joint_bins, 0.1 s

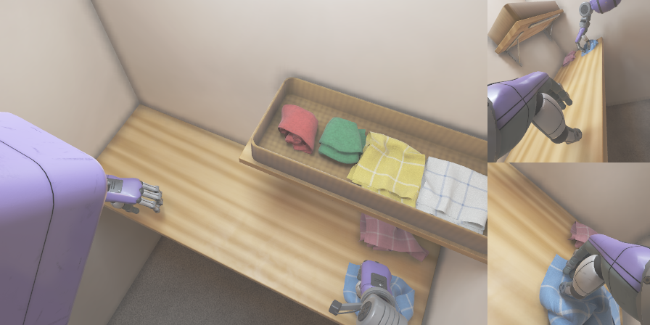R joints 15 22 12 95 33 -62 -17, 448 -351 816, 2 0 -100, 100 10 2, 15, tips 15 32 124, 21 62 126, 4 62 125, -12 62 122. L joints 8 39 1 108 84 -66 -60, 371 210 888, 12 -25 -96, -42 86 -28, 47, tips 15 -16 124, 21 -77 126, 4 -78 126, -13 -78 122. Torso joints 505. Base. Camera 183 -213 1748, 42 26 -87, 44 -90 -5

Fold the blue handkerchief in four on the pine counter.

128 127 127 128 127 128 129 41 128 128 128 128 128 128 128 128 128 128 128 128 128 128 128 128 128 128 128 124 128 128 128 128 128 128 128 128 128 128 128 128 128 128 128 128
